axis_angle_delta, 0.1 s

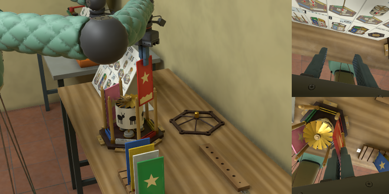R 666 -225 341, 0 0 -100, 51 -86 0, 4. L 606 224 272, 0 0 -100, 0 -100 0, 50. Base. Camera 192 -1670 920, 28 86 -43, 94 -33 -4

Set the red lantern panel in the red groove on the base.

right position: 0.0 0.0 -5.5; rotation: -0.04 -0.91 -0.41 0.1; gripper: 0.0
left position: 0.0 0.0 0.0
base: 0.0 0.0 0.0
